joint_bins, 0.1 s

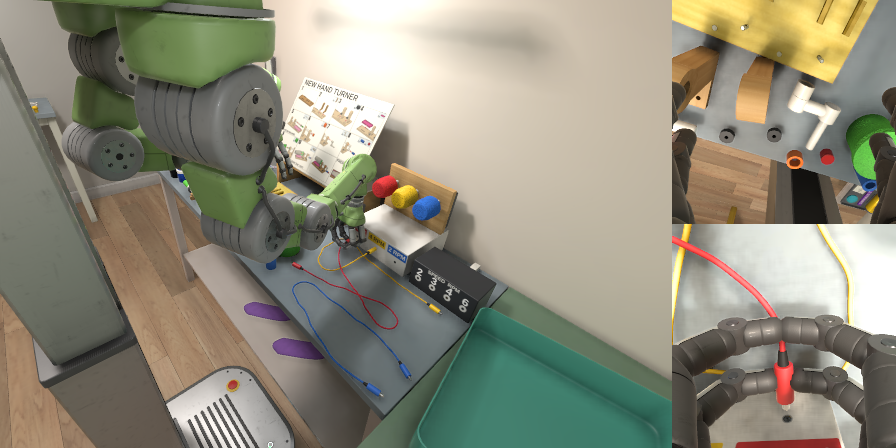R joints -22 14 35 48 138 125 71, 518 -8 26, -10 0 -100, 4 100 0, 0, tips 19 -6 131, 18 4 132, -18 11 129, -18 -11 129. L joints 16 -25 87 56 108 161 -158, 448 304 187, 0 0 -100, 34 -94 0, 126, tips 18 74 147, 18 -74 147, -18 -74 147, -18 74 147. Torso joints 745. Base. Camera -60 -540 635, 59 58 -56, 74 -67 7

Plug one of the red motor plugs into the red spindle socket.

128 130 127 127 128 127 128 1 128 128 128 128 128 128 128 128 128 128 128 128 128 128 128 128 128 128 128 255 128 128 128 128 128 128 128 128 128 128 128 128 128 128 128 128
